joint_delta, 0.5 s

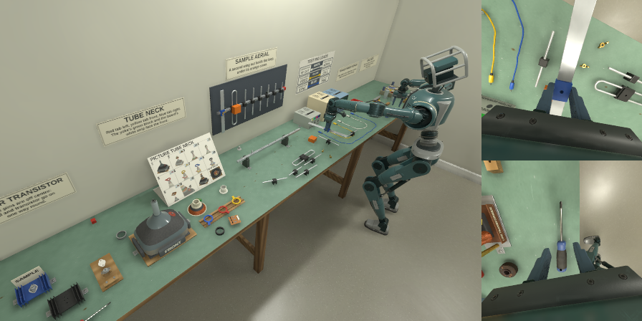R joints 85 109 -97 106 -92 78 -91, 263 -563 101, 0 0 -100, -100 3 0, 44. L joints 109 48 -122 75 -73 76 21, 544 358 158, 1 0 -100, 1 100 0, 29. Torso joints 353. Base. Camera 17 2068 1113, 49 -63 -60, -78 -62 1

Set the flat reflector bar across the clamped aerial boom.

R500501501502500501501500 L500501500500500500499490 B501511500
